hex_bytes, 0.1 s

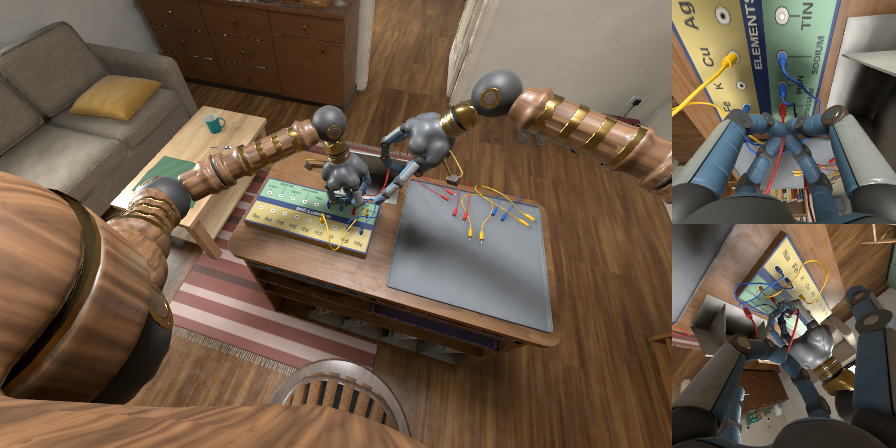R 139 532 534, -55 82 17, -78 -57 25, 0, tips 0 -7 166, 115 0 177, 0 8 167, -115 0 177. L 53 701 553, 25 97 -5, -44 16 88, 7, tips 0 16 170, 10 1 167, 0 -11 167, -10 0 166. Base. Camera 811, 0 83 55, 100 0 0

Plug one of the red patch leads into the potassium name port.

80C86B83B800800800FF48008008008008008008008008008008008008228657418827A07F1BC98008008008437FA8178007CB8177CE806816800800800
